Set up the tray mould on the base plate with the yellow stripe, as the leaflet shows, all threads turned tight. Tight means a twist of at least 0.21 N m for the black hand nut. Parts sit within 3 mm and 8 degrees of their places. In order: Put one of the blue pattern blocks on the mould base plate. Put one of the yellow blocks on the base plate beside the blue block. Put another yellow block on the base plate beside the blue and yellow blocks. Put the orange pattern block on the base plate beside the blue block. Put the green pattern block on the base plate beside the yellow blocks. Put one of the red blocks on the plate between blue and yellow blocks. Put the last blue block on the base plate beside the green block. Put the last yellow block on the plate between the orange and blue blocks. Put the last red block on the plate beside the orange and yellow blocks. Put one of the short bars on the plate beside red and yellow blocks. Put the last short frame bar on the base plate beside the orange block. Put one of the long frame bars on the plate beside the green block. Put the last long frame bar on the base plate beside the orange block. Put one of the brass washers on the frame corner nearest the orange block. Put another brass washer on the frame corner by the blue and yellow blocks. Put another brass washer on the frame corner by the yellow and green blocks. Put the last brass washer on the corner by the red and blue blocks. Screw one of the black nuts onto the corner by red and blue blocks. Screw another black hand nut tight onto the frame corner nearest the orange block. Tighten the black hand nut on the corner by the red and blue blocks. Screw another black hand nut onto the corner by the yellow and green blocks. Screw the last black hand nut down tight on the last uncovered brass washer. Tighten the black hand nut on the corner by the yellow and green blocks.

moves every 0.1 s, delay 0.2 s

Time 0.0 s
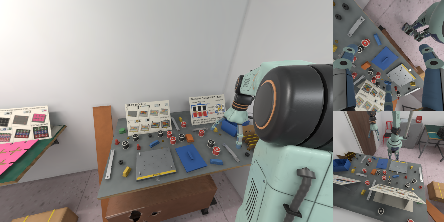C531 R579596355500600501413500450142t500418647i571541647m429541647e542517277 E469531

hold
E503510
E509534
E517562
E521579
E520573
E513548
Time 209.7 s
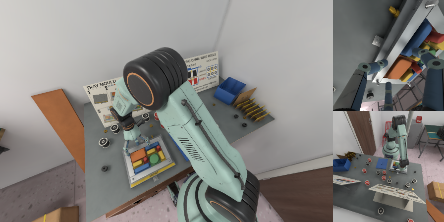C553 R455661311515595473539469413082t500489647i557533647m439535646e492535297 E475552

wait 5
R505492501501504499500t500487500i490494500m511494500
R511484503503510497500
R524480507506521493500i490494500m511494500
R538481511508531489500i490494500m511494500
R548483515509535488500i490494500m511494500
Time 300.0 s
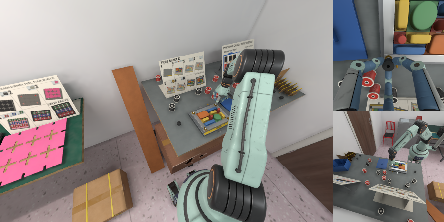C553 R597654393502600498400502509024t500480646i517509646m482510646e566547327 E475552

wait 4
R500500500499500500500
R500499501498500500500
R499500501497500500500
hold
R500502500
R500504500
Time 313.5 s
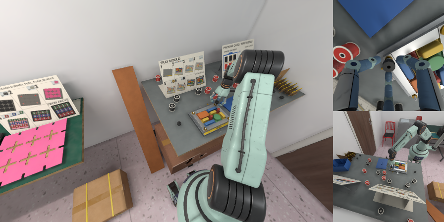C553 R597657394501600500439500421041t500472646i525515646m475514646e567547327 E475552

R499499500500501501500t500510500i491494500m510494500
R499498499
Rt500511500i490494500m510494500
R500499500500505500500t500501499i497499498m503498498
R500500500500524500500t500506497i492496495m508496495
R500501500500544500500t500510494i487492492m513492491
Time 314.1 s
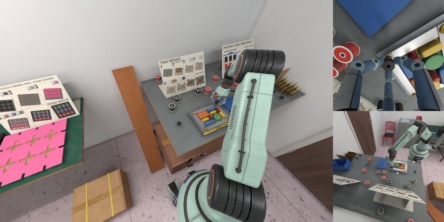C553 R596656394500600500439500421026t500479647i518510647m482510647e567547327 E475552

R500500500500553500500t500511495
R500499500500556500500m512492493
R500499500500555500500m511492494
R500499500500555500500
R499499499499555500500
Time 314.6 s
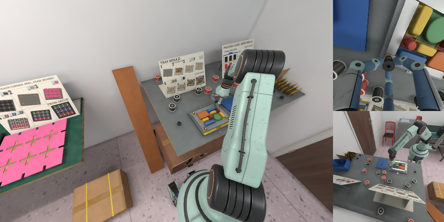C553 R596657394500600500401500486024t500480646i518510646m484510646e567547327 E475552

R499499500499555500500
R500499500500555500500
R500499500500555500500
R499499500500556500500
R499499500500556500500
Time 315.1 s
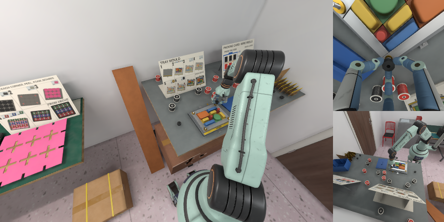C553 R596657394500600500430500571024t500479646i518510646m483510646e567547327 E475552

R499499500500555500500
R499499500500554500500
R499499500500554500500
R499499500500555500500
R499499500500555500500
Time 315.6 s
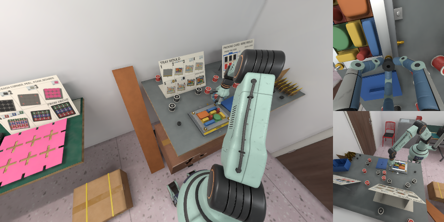C553 R596657394500600500537500593024t500480646i517510646m483510646e567547327 E475552

R499499500500555500500
R500499500500555500500
R500499500500555500500
R499499500500554500500m511491494
R499499500499555500500
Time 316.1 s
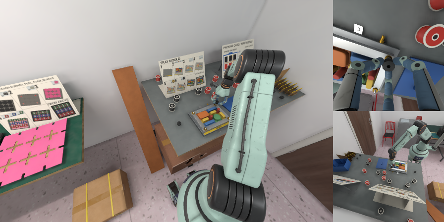C553 R596657394500600501599500514024t500480646i518510646m483510646e567547327 E475552

R500499500499555500500
R500499500500554500500
R500499500500555499500
R500499500500556499500
R500499500500554500500
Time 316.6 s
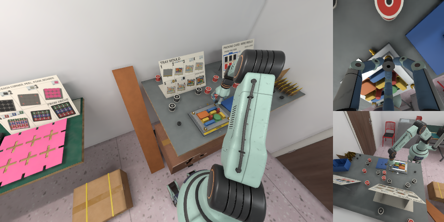C553 R596657394499600500563501422024t500480646i518510646m483510646e567547327 E475552

R500499500500552500500
R500499500500531500500
R500499500500512500500
hold
Rt500511495i489492494
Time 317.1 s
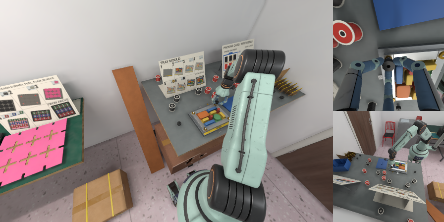C553 R596657394500600501478501402024t500480646i518510646m483509646e567547327 E475552

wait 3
R500498500
hold
hold
R500498500500499500500t500508496i492493496m508494496
Rt500503499i497498499m503498499
Rt500499500i501501500m499501500
R500499500500496500500t500497500i503501500m497502500
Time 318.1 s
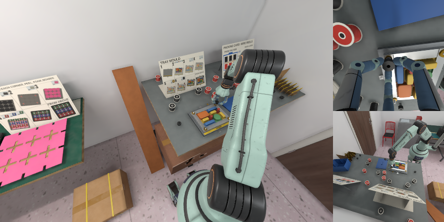C553 R596657394500600500477500403025t500479646i518510646m483509646e567547327 E475552

R500499500500476500500
R500500500500455500500
R500500500500444500500t500499500i501501500m499501500
R500501500500443500500t500499500m499501500
R500500500500442500500t500498500i501501500m498501500
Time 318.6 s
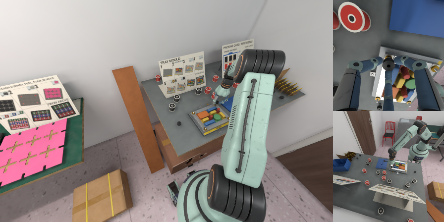C553 R596656394500600500523500403031t500476646i521511646m480511646e567547327 E475552

R500500500500441501500
R500500500500441501500
R500500500500442500500
R500500500500442500500
R500500500500441501500
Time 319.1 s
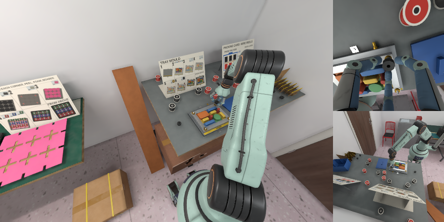C553 R596656394500600500597500476035t500474646i522512646m478513646e567547327 E475552

R500500500500441501500
R500500500500442500500
R500500500500443500500
R500500500500442501500
R500500500500441501500
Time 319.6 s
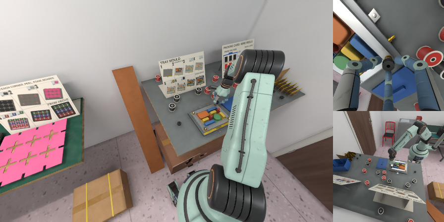C553 R596656394500600500566500575035t500474646i522512646m478513646e567547327 E475552

R500500500500441500500
R500500500500441500500
R500500500500443501500
R500500500500443501500
R500500500500441500500
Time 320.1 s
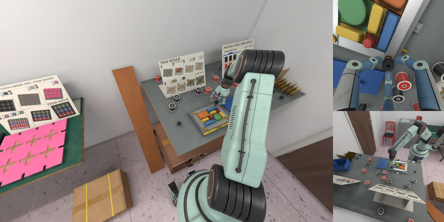C553 R596656394500600500462500593035t500474646i522512646m478513646e567547327 E475552

R500500500500443500500
R500500500500441500500
R500500500500442501500
R500500500500442501500
R500500500501441501500
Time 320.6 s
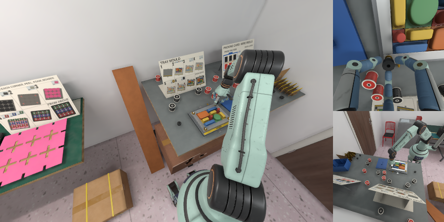C553 R597656394500600500402500519035t500474646i522512646m478513646e567547327 E475552

R500500500501444500500
R500500500500457500500
R500500500500472500500
R500500500500486500500
hold
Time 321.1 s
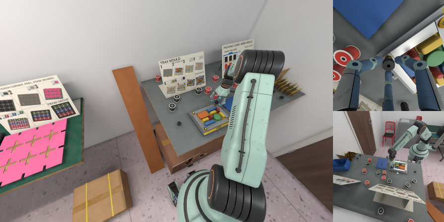C553 R596656394500600500435500424035t500474646i522512646m478513646e567547327 E475552

hold
R500500500500500500500
hold
Rt500511500i491495500m510495500
R500501499
R500501499501501500500t500501500i498499500m502499500
Rt500501497i495497496m504498496
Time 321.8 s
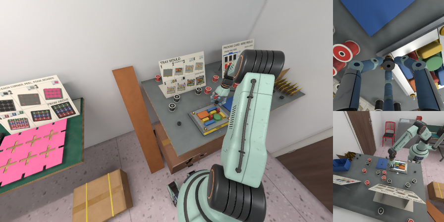C553 R596656394500600500441500419026t500479647i519511647m482511647e567547327 E475552

R499501500500514500500t500507495i489494493m510494493
R500501500500536500500t500510495i486493493m513493493
R500500500500550500500
R500500500500554500500i487494494
R500500500499556500500
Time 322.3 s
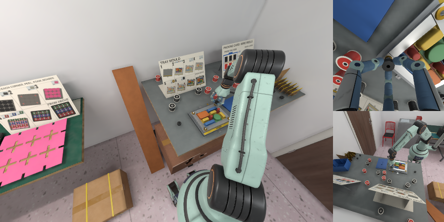C553 R596657394500600501417500444024t500480645i518509646m483510645e567547327 E475552

R500500500499555500500
R500500500500556500500
R500500500500555499500
R500500500500555499500
R500500500500555500500
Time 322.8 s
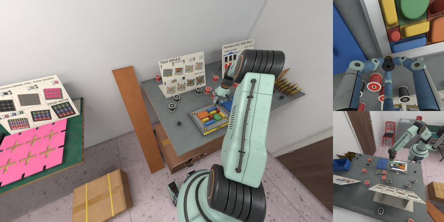C553 R596657394500600500411500545024t500480645i518509646m483510645e567547327 E475552

R500500500500556500500
R500500500500556500500
R500500499500555500500
R500500499500555500500
R499500500500556500500
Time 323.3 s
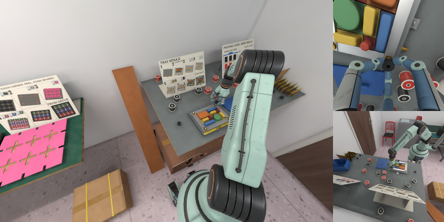C553 R596657394500600500494500600024t500480645i518509646m483510645e567547327 E475552

R499500500500555500500
R500500500500556500500
R500500500500556500500
R499500500500555500500
R499500500500555500500
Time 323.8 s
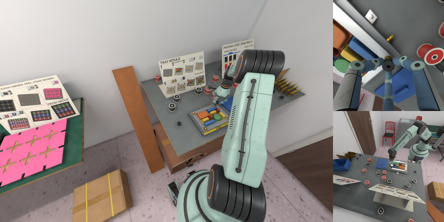C553 R596657394500600500584500554024t500480645i518509646m483510645e567547327 E475552

R499500500500555500500
R500500500500555500500t500508497i487494493m511492494
R500500500499555500500
R499500500499556500500
R499500500500556499500
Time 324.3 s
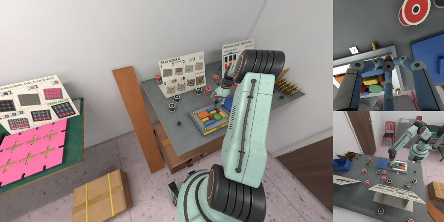C553 R597657394500600501589500455024t500480645i518509645m482510645e567547327 E475552

R499500500500555499500
R499500500500555500500
R500500500500556500500
R500500500500543500500
R499500500500521500500
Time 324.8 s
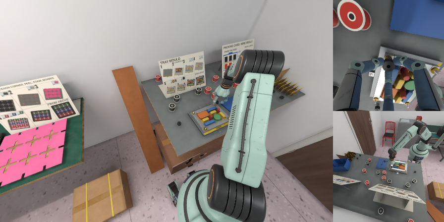C553 R596657394500600500505500400024t500480645i518510645m483510645e567547327 E475552

hold
hold
Rt500506497i490496495m508495496
Rt500502499i496498499m503498499
R500500500500499500500t500499500i501500500m499500500
R500500500500495500500t500498500i502501500m498501500
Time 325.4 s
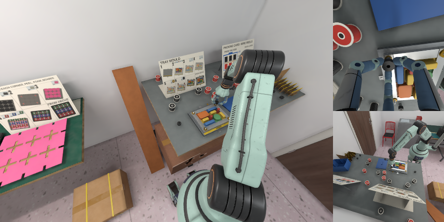C553 R596657394500600500477500403024t500480645i518510645m482509645e567547327 E475552

R500500500500476500500
R500500500500455500500
R500500500500444500500
R500500500500442500500
R500500500500443500500
